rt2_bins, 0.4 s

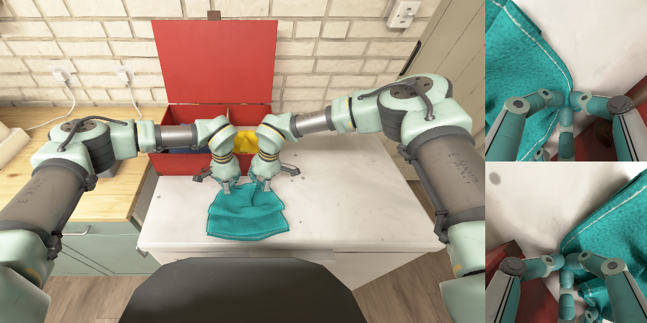R 523 -67 14, 1 5 -100, -61 79 3, 4, tips 0 -11 143, 8 3 142, -9 6 143. L 513 50 15, 0 -4 -100, 43 90 -4, 7, tips 0 13 144, 10 -5 143, -9 -5 143. Base. Head 0 48. Camera 106 0 601, 66 0 -75, 0 -100 0

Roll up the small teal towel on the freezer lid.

0 127 128 129 128 128 128 232 128 132 125 125 126 125 132 126 124 128 128 128 128 128 128 231 128 125 125 124 130 124 132 130 124 128 128 128 128 128
